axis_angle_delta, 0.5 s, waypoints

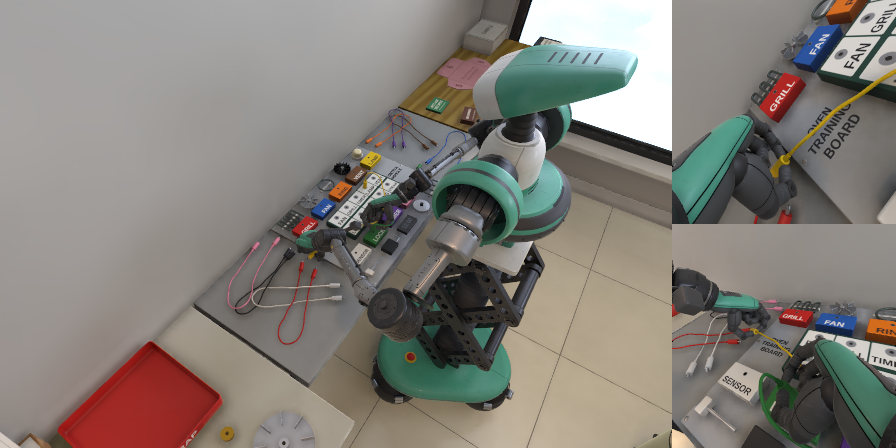R 318 120 879, -18 71 -68, 97 23 -1, 1, tips 18 35 106, 20 58 107, 7 45 63, -10 43 56, -22 42 51. L 437 286 835, 3 6 -100, -94 35 -1, 1, tips 18 -35 106, 18 -58 108, 7 -45 63, -10 -43 56, -22 -42 51. Base. Camera -98 951 1942, 37 -55 -75, -83 -56 0

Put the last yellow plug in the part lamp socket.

right position: 0.3 0.3 -1.2; rotation: -0.88 -0.29 0.39 0.2; gripper: 0.0; thumb: 0.1 0.9 -0.4; index: 0.1 -1.0 -0.6; middle: 0.0 0.0 0.0; ring: 0.0 0.0 0.0; little: 0.1 -0.1 0.1
left position: 0.0 0.0 0.0; gripper: 0.0; thumb: 0.1 -0.8 -0.3; index: 0.2 1.1 -0.6; middle: 0.0 0.1 0.1; ring: 0.0 0.0 0.0; little: 0.0 0.0 0.0
base: 0.0 0.0 0.0
